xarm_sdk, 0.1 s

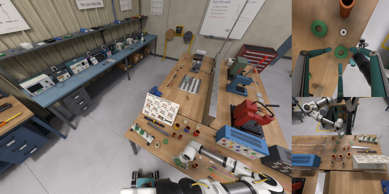R 237 -330 40, 0 0 -100, -77 64 0, 69, tips 0 -41 200, 35 21 199, -36 20 199. Base. Camera 54 -13 1137, 69 -1 -73, -2 -100 -1
arm.set_servo_cartesian([237.0, -329.7, 39.7, -179.9, 0.0, -129.6])
arm.set_gripper_position(335)
arm.move_thumb(0.0, -40.9, 199.5)
arm.move_index(35.2, 20.5, 199.1)
arm.move_middle(-35.5, 20.3, 199.4)
base.move(0.0, 0.0, 0.0)

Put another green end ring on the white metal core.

arm.set_servo_cartesian([238.0, -328.9, 36.5, -179.9, 0.0, -129.7])
arm.set_gripper_position(338)
arm.move_thumb(0.0, -40.3, 199.5)
arm.move_index(35.4, 20.1, 199.1)
arm.move_middle(-35.7, 20.1, 199.5)
base.move(0.1, 0.1, 0.0)
